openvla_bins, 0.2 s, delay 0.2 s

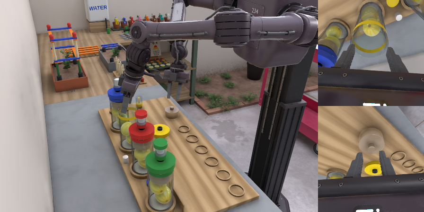R 67 -44 1321, -13 97 19, 92 19 -35, 33. L -121 -4 1044, -25 82 51, -14 49 -86, 64. Base. Camera 727, -1 -87 -49

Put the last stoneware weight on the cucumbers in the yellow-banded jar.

125 150 130 128 128 128 76 140 118 121 128 134 128 230 128 128 128
